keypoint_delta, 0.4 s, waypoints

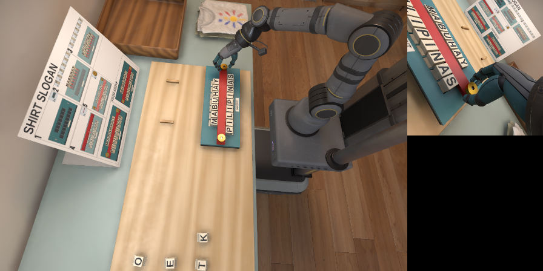R 129 678 570, 1 100 0, -97 1 -26, 31, tips 13 17 105, 20 61 106, 5 61 105. Base. Camera 739, 6 93 37, 100 -7 0

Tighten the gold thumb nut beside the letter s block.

R500500501467500538527499460t499500500i500500500m500500500 B500500500
